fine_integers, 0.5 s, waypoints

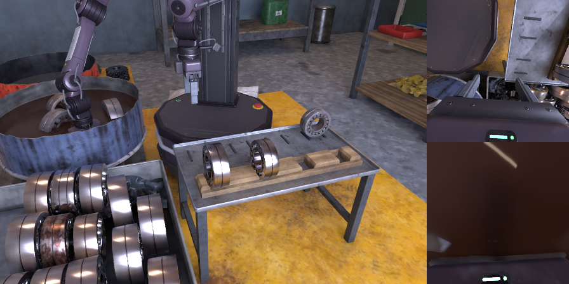R 322 -421 204, 0 0 -100, -91 41 -1, 24. L 315 -6 474, 0 0 -100, 88 48 0, 80. Base. Camera 1224 264 872, -83 -18 -52, -21 98 -1
32154,-42120,20409,-17119,26317,-78,2404,31505,-626,47412,16068,26993,-36,7957,0,0,0

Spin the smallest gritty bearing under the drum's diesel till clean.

31595,-42043,19377,-609,31404,-21,5966,31531,-650,47380,16068,27007,-5,7957,4,6,-1
